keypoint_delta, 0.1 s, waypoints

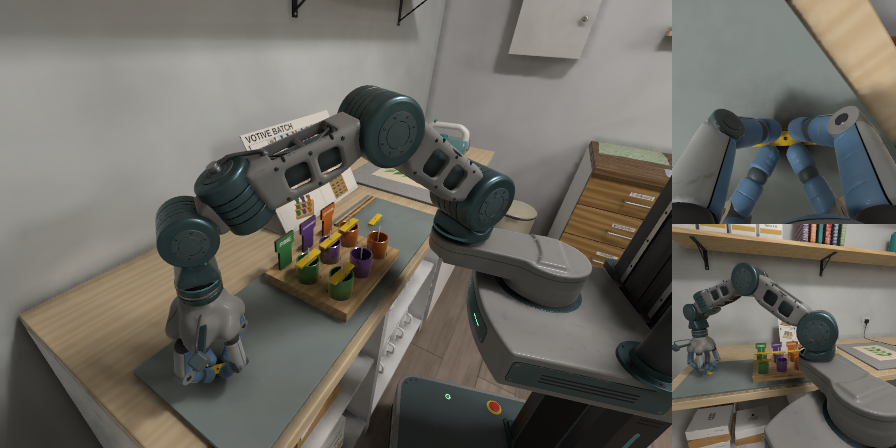R -174 486 341, 0 100 0, -87 0 49, 15, tips 0 -17 156, 19 0 156, 0 18 156, -20 0 156. Camera 520, 2 52 86, 100 -5 0

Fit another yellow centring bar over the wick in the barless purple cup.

R501493502487500507513500493t500507496i490500495m500489494r511500495
